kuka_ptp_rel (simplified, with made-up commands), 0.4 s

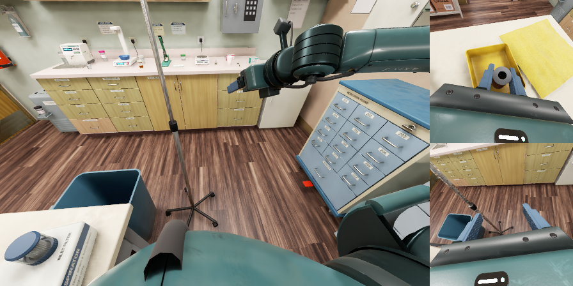R joints 141 60 -124 130 -118 56 73, 497 -208 352, 83 13 -54, 14 -99 -1, 88. L joints 139 115 -138 40 -76 27 -33, 186 913 46, 48 61 -63, 77 -64 -3, 31. Torso joints 442. Base. Camera 110 -20 516, 71 -18 -68, -24 -97 0

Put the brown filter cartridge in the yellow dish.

R: PTP_REL {A1 -0.01, A2 -0.05, A3 0.01, A4 -0.02, A5 0.01, A6 0.00, A7 0.02}
L: PTP_REL {A1 2.61, A2 0.20, A3 -1.61, A4 -1.50, A5 0.49, A6 0.00, A7 -1.82}
L: GRIP(25.5)
